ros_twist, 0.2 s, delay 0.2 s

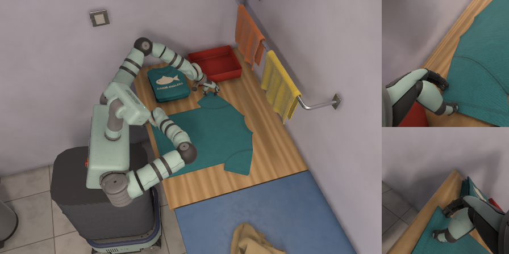R 269 245 816, 0 0 -100, -9 100 0, 40, tips 13 13 104, 17 66 105, 4 65 105. L 589 406 816, 0 0 -100, -100 3 0, 39, tips 13 -14 104, 18 -65 105, 4 -65 105. Base. Camera 344 -817 2265, 6 57 -82, 99 -11 0

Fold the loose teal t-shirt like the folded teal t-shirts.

right_twist: {linear: {x: -0.001, y: 0.000, z: -0.010}, angular: {x: 0.00, y: 0.00, z: 0.00}}
right_gripper: {position: 0.040}
right_thumb: {thumb_x: 0.000, thumb_y: 0.000, thumb_z: 0.000}
right_index: {index_x: 0.000, index_y: 0.000, index_z: 0.000}
right_middle: {middle_x: 0.000, middle_y: 0.000, middle_z: 0.000}
left_twist: {linear: {x: 0.002, y: 0.002, z: -0.009}, angular: {x: 0.00, y: 0.00, z: 0.00}}
left_gripper: {position: 0.040}
left_thumb: {thumb_x: 0.000, thumb_y: 0.000, thumb_z: 0.000}
left_index: {index_x: 0.000, index_y: 0.000, index_z: 0.000}
left_middle: {middle_x: 0.000, middle_y: 0.000, middle_z: 0.000}
cmd_vel: {linear: {x: 0.000, y: 0.000}, angular: {z: 0.00}}
